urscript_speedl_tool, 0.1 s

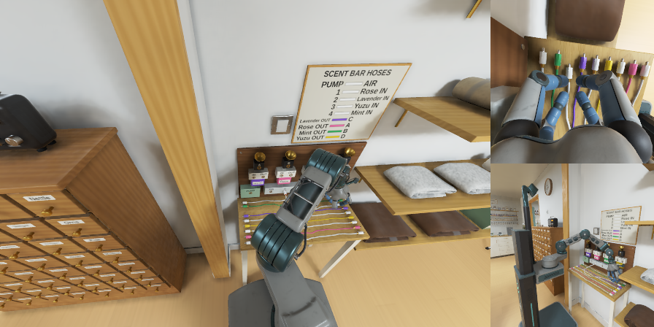R 504 766 551, 32 95 3, -51 20 -84, 27, tips 0 -23 157, 23 0 158, 0 23 158, -23 0 157. Base. Camera 812, 0 66 75, 100 0 0

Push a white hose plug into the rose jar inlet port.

speedl(in_tool([0.001, -0.001, 0.012, -0.01, -0.05, 0.06]), a=5)
rq_move(213)
set_thumb([0.000, 0.000, 0.000])
set_index([0.000, 0.000, 0.000])
set_middle([0.000, 0.000, 0.000])
set_ring([0.000, 0.000, 0.000])
set_base([0.000, 0.000, 0.00])
